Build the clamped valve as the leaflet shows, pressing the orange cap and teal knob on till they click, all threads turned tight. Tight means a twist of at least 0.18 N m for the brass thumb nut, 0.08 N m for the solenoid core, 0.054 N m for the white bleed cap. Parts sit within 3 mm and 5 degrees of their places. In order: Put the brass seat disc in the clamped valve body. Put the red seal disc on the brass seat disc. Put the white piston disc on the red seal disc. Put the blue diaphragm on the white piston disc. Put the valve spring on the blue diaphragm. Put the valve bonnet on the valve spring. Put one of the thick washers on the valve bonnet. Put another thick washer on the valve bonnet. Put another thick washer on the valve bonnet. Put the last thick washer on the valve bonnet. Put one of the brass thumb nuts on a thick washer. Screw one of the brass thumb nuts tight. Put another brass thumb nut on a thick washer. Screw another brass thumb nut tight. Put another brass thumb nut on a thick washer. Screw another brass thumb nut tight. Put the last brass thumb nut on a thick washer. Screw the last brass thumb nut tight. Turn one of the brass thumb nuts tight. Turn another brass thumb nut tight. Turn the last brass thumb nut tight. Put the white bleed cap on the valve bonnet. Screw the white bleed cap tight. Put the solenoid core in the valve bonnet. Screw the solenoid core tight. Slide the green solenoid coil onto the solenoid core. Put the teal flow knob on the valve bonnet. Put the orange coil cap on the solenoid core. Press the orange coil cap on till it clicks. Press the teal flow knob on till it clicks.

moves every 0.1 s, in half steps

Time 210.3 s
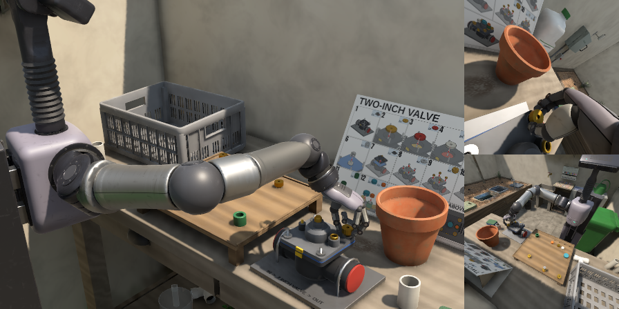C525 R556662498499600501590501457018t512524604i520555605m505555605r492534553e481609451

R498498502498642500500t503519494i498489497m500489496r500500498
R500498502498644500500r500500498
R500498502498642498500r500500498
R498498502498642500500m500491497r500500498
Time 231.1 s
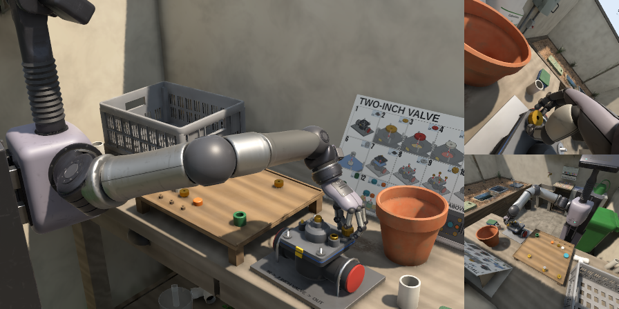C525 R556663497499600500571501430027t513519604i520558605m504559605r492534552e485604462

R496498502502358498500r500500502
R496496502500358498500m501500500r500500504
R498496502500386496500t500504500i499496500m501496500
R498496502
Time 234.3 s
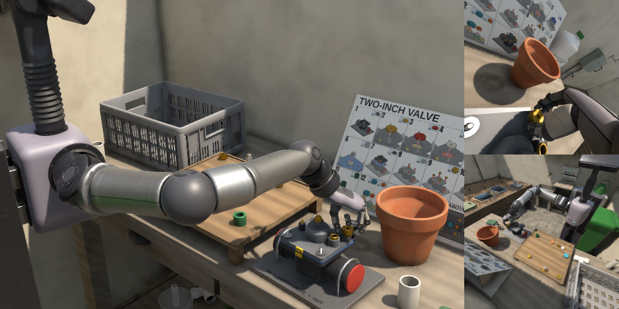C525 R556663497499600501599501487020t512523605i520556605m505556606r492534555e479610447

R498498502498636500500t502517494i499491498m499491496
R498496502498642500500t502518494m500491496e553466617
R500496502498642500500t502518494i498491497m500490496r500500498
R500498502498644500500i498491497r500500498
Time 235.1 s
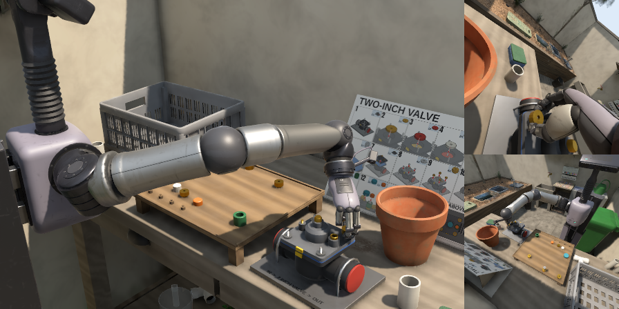C525 R556663497499600501496501400018t510523604i520554605m505555605r492534550e492607483

R496498504500522498500t501498500i500502500m500501500
R496496502500456498500t501497500i500502500m500502500
R496496500500404498500t501497500i500502500m500502499
R496498500500374500500
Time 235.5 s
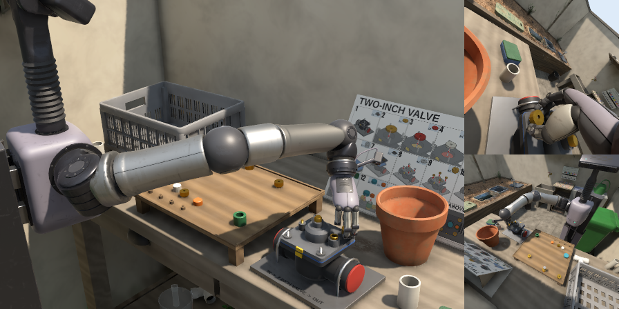C525 R556663498500600500501500400024t511521604i520557605m505557605r492534551e492606482

R496498502500362500500
R494498502500358500500t501499500i500501500m500501500r500500502
R494498504500358498500
R494498504500358498500e448534373
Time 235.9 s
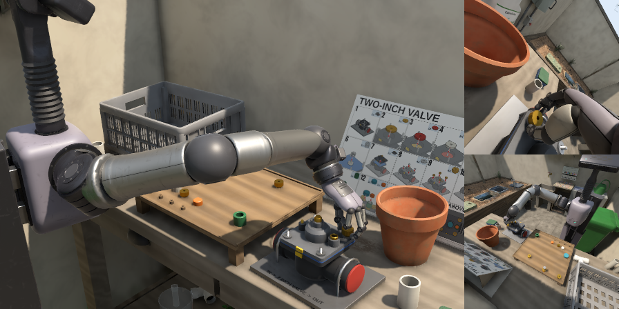C525 R556663497499600500568501427026t512519604i520558605m505559605r492534552e486603463

R494498504500358498500r500500501
R496498502500358498500i500501500r500500502
R498496502500376498500
R498496500500416498500
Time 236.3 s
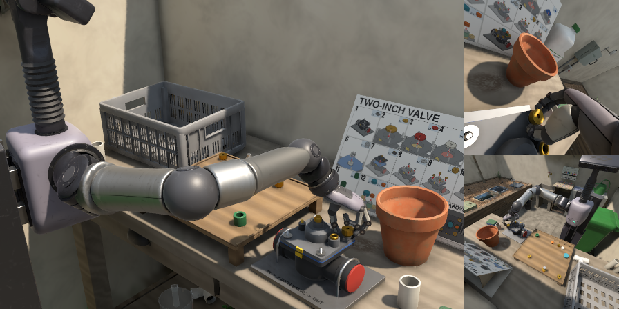C525 R555663497499600500600501493027t512519604i520559605m505559605r492534554e478611446

Rm500501500r500500501
hold
hold
hold
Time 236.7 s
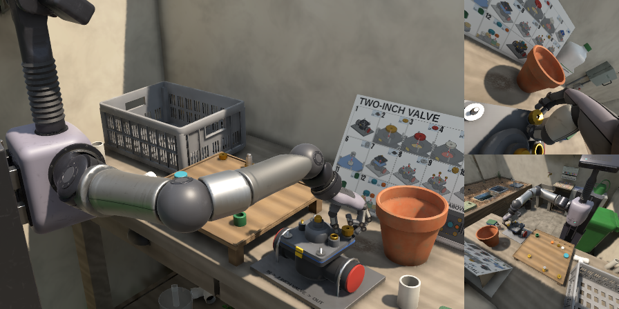C525 R556663497500600500599500512028t512519604i520559605m505560605r492534555e476613443

hold
R498500502500502500500t501504500i500496500m500496500
R498500502500510500500
R498500502500544500500t500504500i500496500
R498500502500582500500t500504500i500501500m500496500
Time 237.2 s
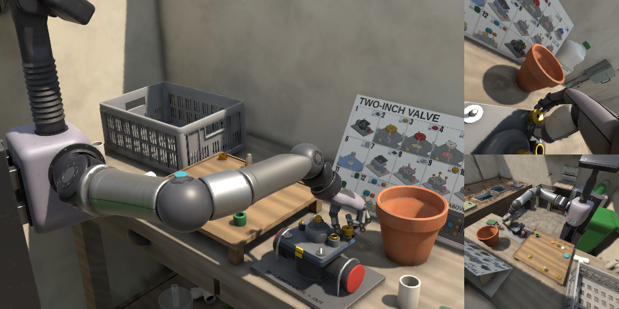C525 R556663497499600501600501506022t513522604i520557605m505557605r492534555e477612444

R498498504498614500500t500502500i499499500m500499500
R500498504498632500500t501509498i499495499m500496499r500500499
R500496504498640500500t502516495i499490497m500493497r500500497e553460611
R500496504498642498500t503518494i499490497m500492496
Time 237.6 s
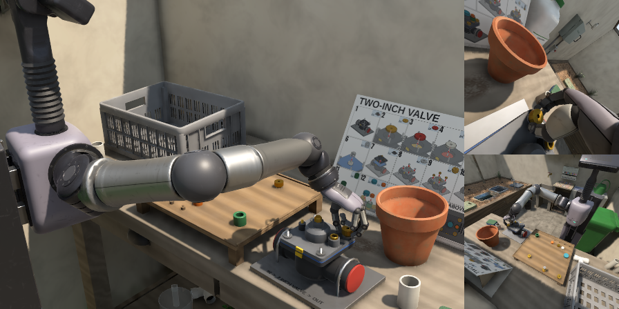C525 R556663497499600501584501445019t511524604i520556605m505556605r492534554e483605457

R500496502498642498500t504519494i498490497m499491496
R500496502498642498500t506519494m499491497r500500498
R500496502498642500500r500500498
R498496502500636500500t506515495i499494498m500494498
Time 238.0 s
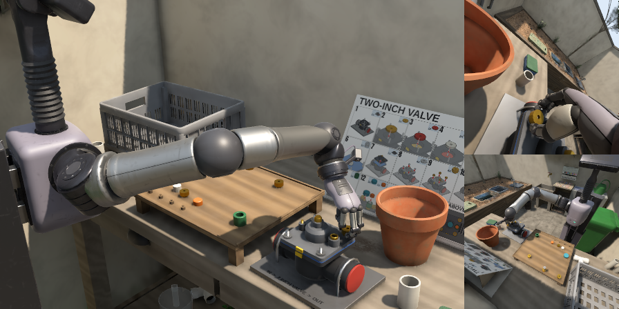C525 R556663497499600500523500403017t509524604i520554605m505554604r492534551e490605476

R498496504500604500500t502505499i500498500m500498499r500500501
R496496504500556498500t501499500i500501500m500501500
R498496502500488498500t503497500i500502500m500502499
R498498502500432498500t503496500i500503499m500502499
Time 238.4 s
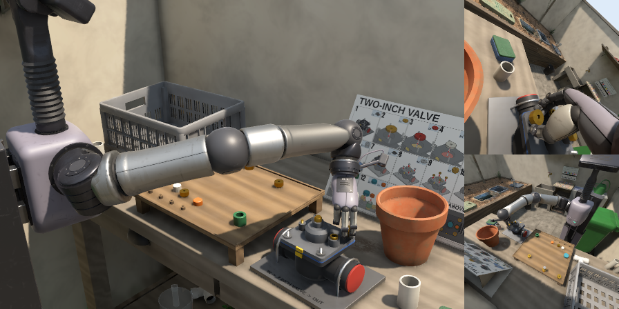C525 R556663498500600500483500401021t508523604i520556605m505557605r492534552e493609487

R496498500500412500500
R494498502500420500500i500502500m500501500
R494498502500436500500i500500501
R496498502500446500500t502499501i500501501m500501501r500500502
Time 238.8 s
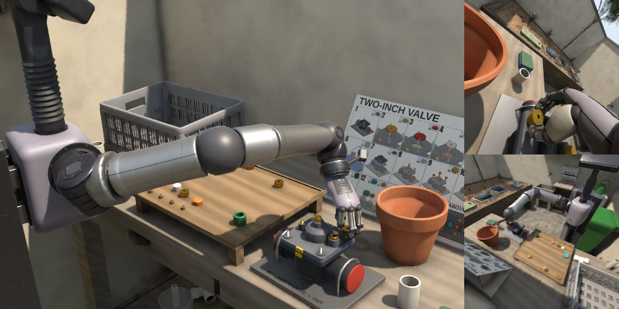C525 R556663498500600500526500403025t509520604i520558605m505558604r492534552e490604476

R498498502500452500500
R498498500502452500500t503499501m500501501r500500503
R498498502502454500500t502500500
R496498502500452500500
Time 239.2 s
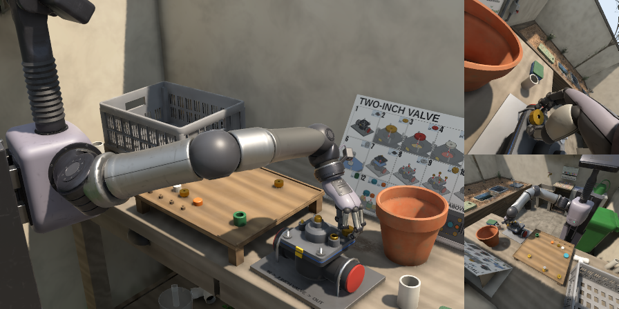C525 R556663498500600500550501413027t512519605i520559605m505559605r492534555e488603469

R496498500500454498500i499501500
R498496500500454498500
R498498500500454500500i500501500
R498498502500450500500
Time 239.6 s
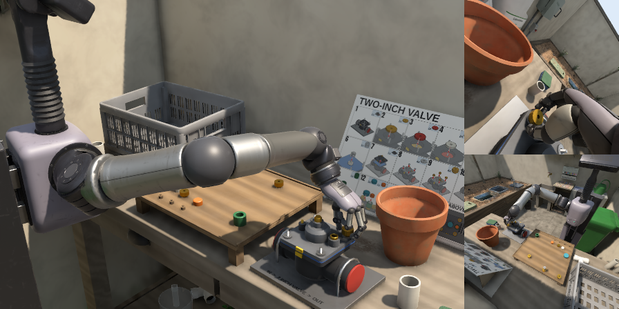C525 R556663498500600500570500428027t512519604i520560605m505559605r492534555e485603462

R498498500500428500500
R498498500500400500500
R496498500500376500500
R496498500500368498500t500503500i500497500m500497500
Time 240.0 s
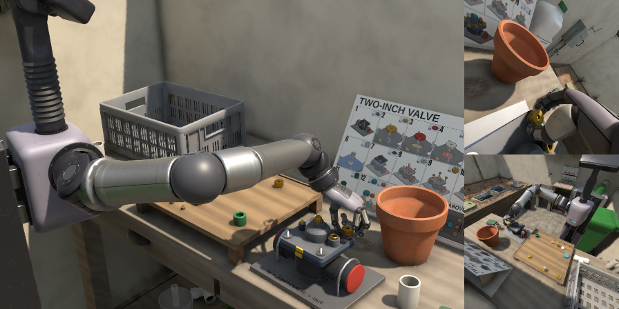C525 R556663497499600500594501467027t512519604i520560605m505559605r492534555e481607451

R498496500500400496500t500505500i500495500m500495500
R498496502500446496500m500495500
R498498502500512498500t500502500m500498500e502502502
R498498504500568500500t501506499i499497499m500498499r500500499
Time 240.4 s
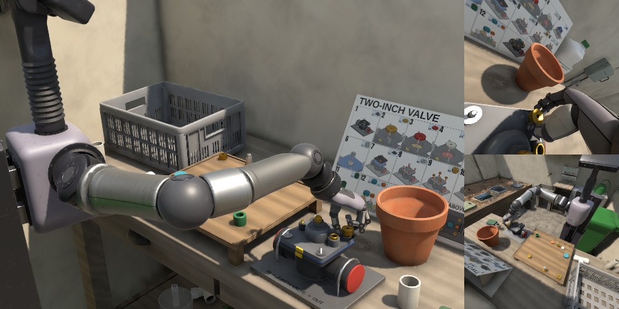C525 R556663497500600500600500505021t512522605i520557606m505556606r492534555e477612444

R498498504500608502500t501514496i499494498m500494497r500500497
R500498504500630500500t502519494i498491497m500491496
R500498502498640500500t503517494
R500498502498640498500t506518494i498490497m500489496r500500498
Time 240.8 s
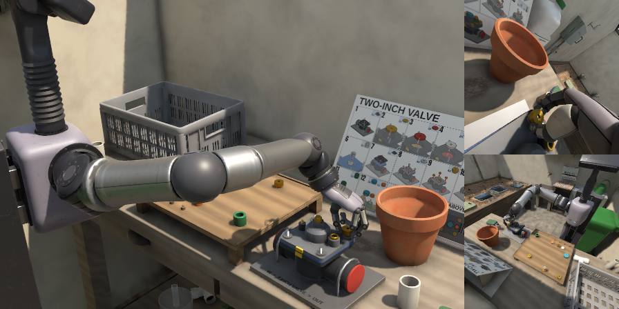C525 R556663497499600501585502447017t508525604i520555605m505555605r492534553e483605456

R498496504498618498500t508518494r500500498
R500496506498590498500t510518494m500492497r500500498
R500496506498566500500t512518494r500500498
R500496506500554500500
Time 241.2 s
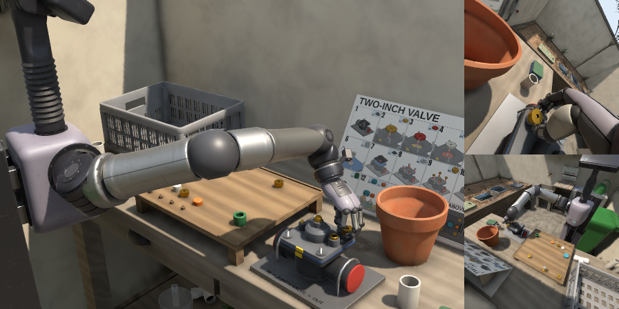C525 R555663497500600500544500410014t506526603i520555605m506552604r492534550e488603470

R500498502500482500500t514517495m499494498r500500498
hold
R502498502
Rt514517494i498489497m500496498r500501499
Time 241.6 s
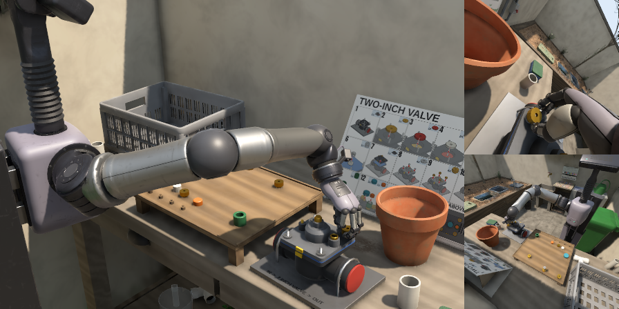C525 R555663497499600500549500413013t508527603i520555605m505550604r492534549e488602469

hold
R506498506t507509498i499494499m500499500
R508496508t499500500i500499500m500500501r500499501
R508496508502484500500t500498500i500501500m500501500
